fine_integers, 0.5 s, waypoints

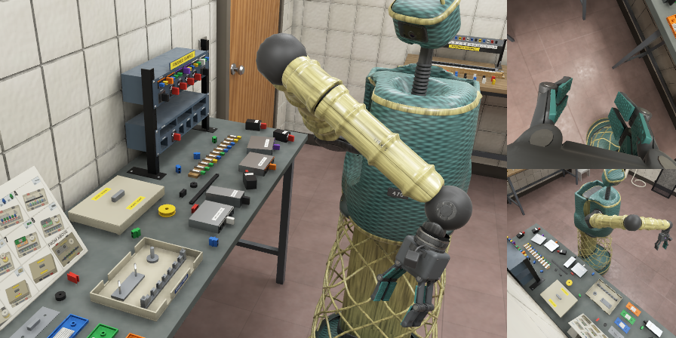R 716 54 1122, 30 -24 -92, -62 -78 0, 74. Base. Camera 1584 39 1851, -84 -30 -46, -35 94 4
71568,5430,112199,27950,-9734,5592,7391,0,0,0

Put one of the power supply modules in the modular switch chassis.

71565,5268,112227,27978,-9735,5597,7391,4476,-297,-1436
